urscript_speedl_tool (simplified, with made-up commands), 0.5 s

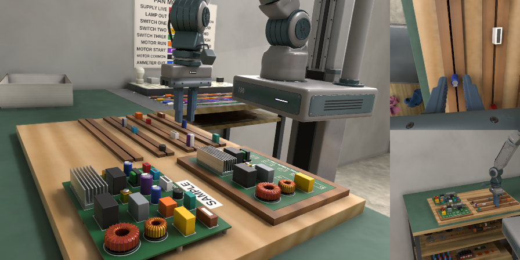R -15 161 699, 0 100 1, -82 0 -57, 22. Camera 216, 2 26 96, 100 -6 0

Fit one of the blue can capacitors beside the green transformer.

speedl(in_tool([0.000, 0.000, 0.021, 0.00, 0.00, 0.00]), a=5)
rq_move(203)
